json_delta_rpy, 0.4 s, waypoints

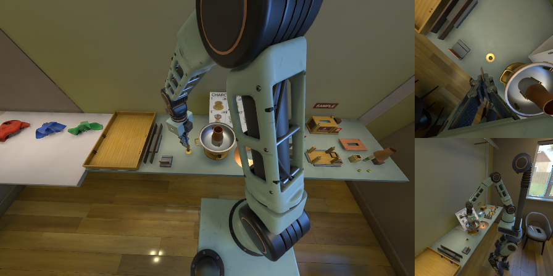R 366 268 926, 0 1 -100, 87 -49 0, 1. Base. Camera -7 139 1493, 58 3 -81, 5 -100 0

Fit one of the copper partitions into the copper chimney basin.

{"arm": {"position": {"x": 5.6, "y": -109.9, "z": 52.0}, "rotation": {"roll": -0.1, "pitch": 0.0, "yaw": -26.4}, "grip": 0.00}, "base": {"forward": 0.0, "left": -0.2, "turn_left": 0.0}}
